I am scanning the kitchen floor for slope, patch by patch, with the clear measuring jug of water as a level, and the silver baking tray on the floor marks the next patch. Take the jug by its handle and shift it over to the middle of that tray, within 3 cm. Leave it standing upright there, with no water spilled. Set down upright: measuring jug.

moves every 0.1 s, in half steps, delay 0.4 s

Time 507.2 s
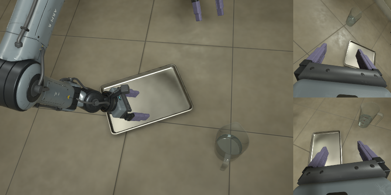C562 R475723359567571523537495407094e427604315 L544709446515570431412478458094e492652557

hold
B501499497
B505497489
B511493478
B516489466
B521486456
B525483447
B528480439
B530478433
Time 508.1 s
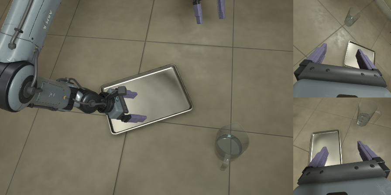C562 R472723357568571520532495406094e424604314 L545709440512571430410477462094e498652554

B532477428
B534475425
B535474423
B535475424
B534476425
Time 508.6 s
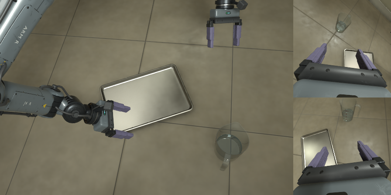C562 R462723341570571504510495401094e407604311 L552709405496571429404478483094e529652530

B532476429
B530478433
B527481440
B524483448
B520486457
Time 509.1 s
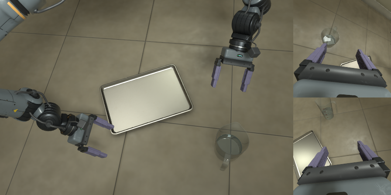C562 R444723324569571483481495402094e382604313 L549709360475570433403478512094e562652487

B515490467
B510494478
B505497489
hold
hold
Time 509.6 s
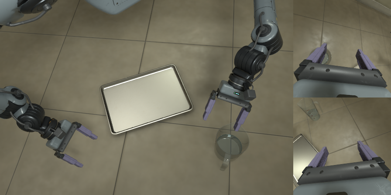C562 R428723317564571470462495408094e365604319 L538709330462570440408478531094e578652450

hold
hold
hold
L506514491502500496464
L511532485508502490500
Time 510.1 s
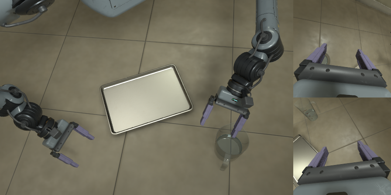C562 R426723317563571468459495409094e362604321 L537709328461571441409477534094e581652442

L519554475511504485500
L527570465515504480500
L530580459517504476500
L530584459519504475500
L528584463519504475500
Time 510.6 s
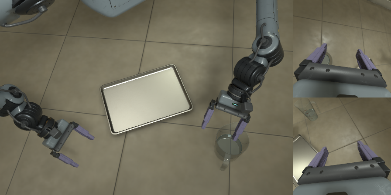C562 R426723317563571468459495409094e362604321 L538714325464574444408481534093e580653439

L526578470517504476500e476506427
L520560479513502484500e477504446
L511540488506500491500
L507520495502500496500
hold
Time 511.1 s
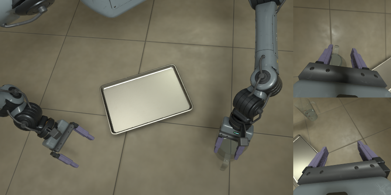C562 R426723317563571468459495409094e362604321 L546737314480589459407496536058e577656418

hold
hold
L499514498
L498532497
L497548495500502500500
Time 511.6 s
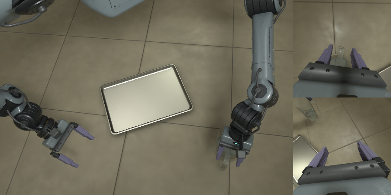C562 R426723317563571468459495409094e362604321 L548744312485592463407500537058e574656410

L495560493
L498560494e485498461
L498552494e485496461
L499538496e486496469
L499526498e490496478
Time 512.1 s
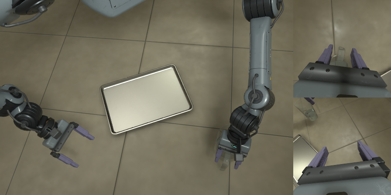C562 R426723317563571468459495409094e362604321 L548752311485592463407500538058e572657407

L502514499
hold
hold
L498500501500500500460
L498500501500500500460
